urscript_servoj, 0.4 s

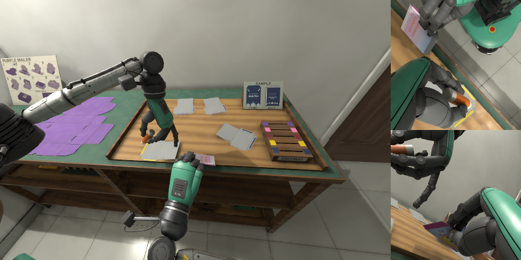R joints 45 2 -91 105 -66 -94 79, 423 147 842, 87 3 -50, 50 1 87, 0, tips 15 39 122, 23 49 125, 6 49 124, -10 43 56, -22 42 51. L joints 95 58 -74 101 97 -111 -41, 444 293 893, -23 61 -75, 10 79 61, 12, tips 15 -31 124, 21 -59 127, 4 -58 126, -20 -135 106, -20 -37 55. Torso joints 158. Base. Head 18 29. Camera 190 28 1204, 69 27 -67, 30 -95 -7
servoj([0.7800, 0.0337, -1.5825, 1.8245, -1.1590, -1.6397, 1.3852]) # right
rq_move(255) # right
set_thumb([0.015, 0.039, 0.122]) # right
set_index([0.023, 0.049, 0.125]) # right
set_middle([0.006, 0.049, 0.124]) # right
set_ring([-0.010, 0.043, 0.056]) # right
set_little([-0.022, 0.042, 0.051]) # right
servoj([1.6555, 1.0126, -1.2841, 1.7711, 1.6886, -1.9311, -0.7205]) # left
rq_move(223) # left
set_thumb([0.015, -0.031, 0.124]) # left
set_index([0.021, -0.059, 0.127]) # left
set_middle([0.004, -0.058, 0.126]) # left
set_ring([-0.020, -0.135, 0.106]) # left
set_little([-0.020, -0.037, 0.055]) # left
set_torso([0.158])
set_base([0.000, 0.000, 0.0000])
set_head([0.3153, 0.5109])

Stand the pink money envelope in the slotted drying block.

servoj([0.8004, 0.1307, -1.4119, 2.0520, -0.9333, -1.5247, 1.3344]) # right
set_thumb([0.021, 0.074, 0.103]) # right
set_index([0.018, 0.030, 0.114]) # right
set_middle([0.004, 0.030, 0.110]) # right
set_ring([-0.010, 0.044, 0.055]) # right
set_little([-0.021, 0.041, 0.051]) # right
rq_move(255) # left
set_thumb([0.017, -0.043, 0.121]) # left
set_index([0.021, -0.051, 0.124]) # left
set_middle([0.004, -0.053, 0.123]) # left
set_base([0.000, 0.000, -0.0004])
